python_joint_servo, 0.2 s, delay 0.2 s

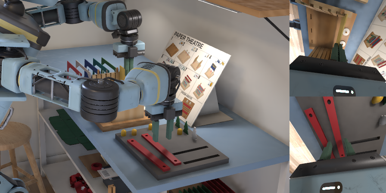R joints 114 60 -86 97 87 -89 -58, 523 -362 851, -1 0 -100, 100 10 -1, 38. L joints 129 10 -92 79 98 -92 -17, 542 8 944, 1 1 -100, 100 7 1, 1. Torso joints 359. Base. Camera -74 -1633 1535, 36 86 -36, 93 -37 3
right.servo_j([1.986, 1.045, -1.508, 1.700, 1.517, -1.550, -1.016])
right.gripper.move(0.038)
left.servo_j([2.252, 0.176, -1.598, 1.376, 1.706, -1.606, -0.303])
left.gripper.move(0.001)
torso.move(0.359)
base.move(0.000, 0.000, 0.000)

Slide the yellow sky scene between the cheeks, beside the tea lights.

left.servo_j([2.202, 0.181, -1.617, 1.391, 1.663, -1.568, -0.295])
left.gripper.move(0.000)
